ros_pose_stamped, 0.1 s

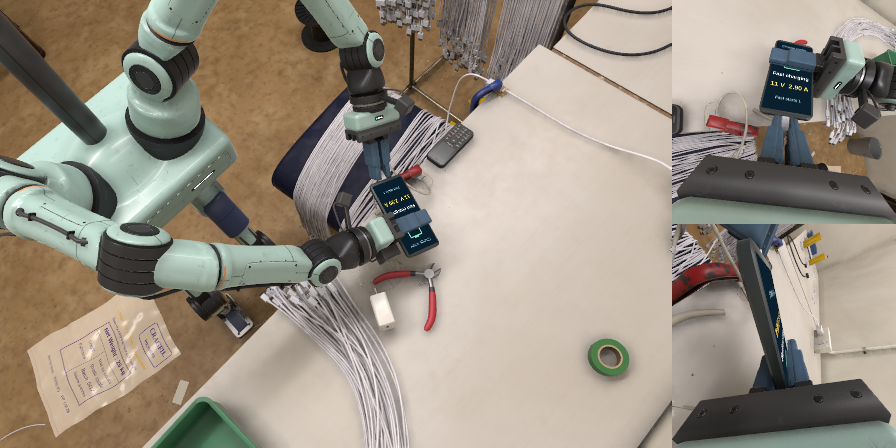R 452 314 72, 26 90 -34, 28 26 92, 13. L 336 329 103, 53 -43 -73, -26 -91 34, 10. Camera 690 -8 986, -35 21 -91, 71 69 -12
right_pose: {position: {x: 0.4521, y: 0.3136, z: 0.0725}, orientation: {x: 0.193, y: 0.795, z: 0.575, w: 0.027}}
right_gripper: {position: 0.0127}
left_pose: {position: {x: 0.3358, y: 0.3294, z: 0.1027}, orientation: {x: 0.927, y: -0.074, z: 0.305, w: 0.205}}
left_gripper: {position: 0.0102}

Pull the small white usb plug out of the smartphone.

right_pose: {position: {x: 0.4521, y: 0.3141, z: 0.0729}, orientation: {x: 0.194, y: 0.795, z: 0.575, w: 0.028}}
right_gripper: {position: 0.0000}
left_pose: {position: {x: 0.3283, y: 0.3316, z: 0.1043}, orientation: {x: 0.927, y: -0.074, z: 0.305, w: 0.206}}
left_gripper: {position: 0.0000}
